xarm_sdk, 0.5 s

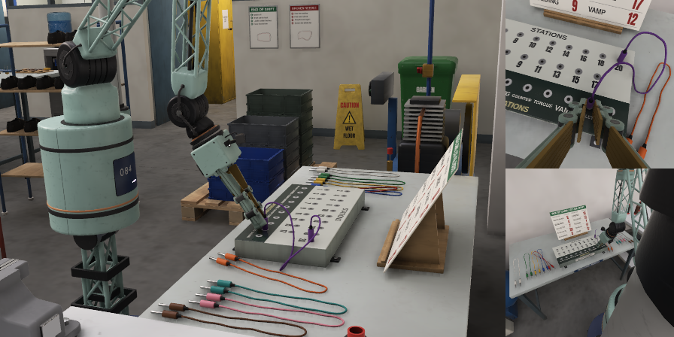R 651 -193 82, 51 7 -86, 14 -99 1, 13. Base. Camera 1190 -1620 633, -35 90 -26, 94 35 -4
arm.set_servo_cartesian([650.6, -192.9, 81.6, 179.7, -31.0, 8.1])
arm.set_gripper_position(65)
base.move(0.0, 0.0, 0.0)

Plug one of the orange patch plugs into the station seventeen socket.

arm.set_servo_cartesian([648.3, -193.5, 88.8, 179.4, -30.6, 7.8])
arm.set_gripper_position(139)
